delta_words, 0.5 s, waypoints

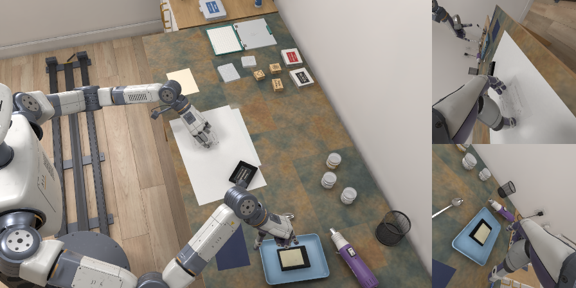R 170 1174 485, 5 94 -34, 99 0 14, 72, tips 15 -13 123, 15 106 124, 6 43 74, -10 40 66, -21 39 60. L -51 1304 977, 46 87 15, -40 5 92, 67, tips 15 -6 125, 24 -91 125, 6 -86 125, -9 -40 60, -21 -40 54. Base. Camera 1321, 0 81 58, 100 1 0

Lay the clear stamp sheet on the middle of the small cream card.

R right 0 close 1t500499500i500500500m500500500r500500500l500500500 L left 1 up 9 away 2 close 16t501493500i499505501m500500500r499498497l500498498 B500500500
